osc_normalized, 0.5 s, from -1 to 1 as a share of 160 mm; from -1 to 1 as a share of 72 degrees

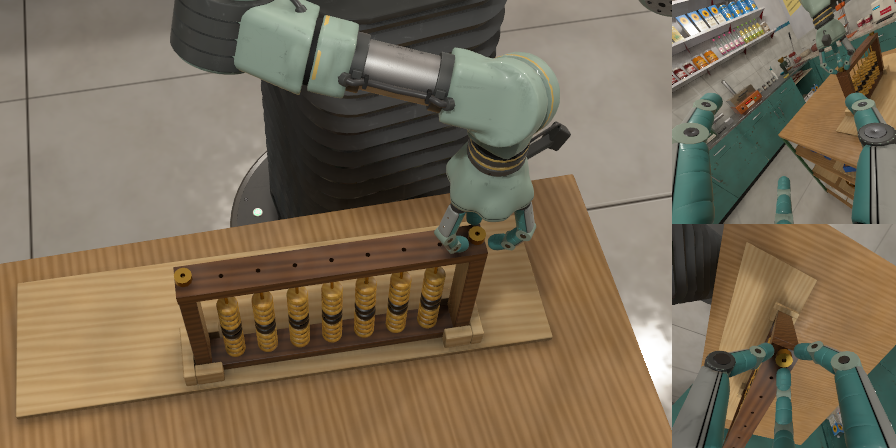R 537 -61 1058, 0 0 -100, 97 -25 0, 28, tips 0 -22 147, 19 11 146, -19 11 146. L 463 328 1140, 67 -74 -7, -74 -67 -4, 142, tips 0 82 147, 71 -41 147, -71 -41 147. Camera 1042 -401 2013, -50 17 -85, 31 95 0

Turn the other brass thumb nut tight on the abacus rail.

[0.001, 0.000, -0.004, 0.000, 0.000, 0.025, 0.72, 0.000, 0.028, 0.003, -0.014, -0.009, 0.006, 0.021, -0.012, 0.005, 0.000, 0.000, 0.000, 0.000, 0.000, 0.000, -1.00, 0.000, 0.000, 0.000, 0.000, 0.000, 0.000, 0.000, 0.000, 0.000]
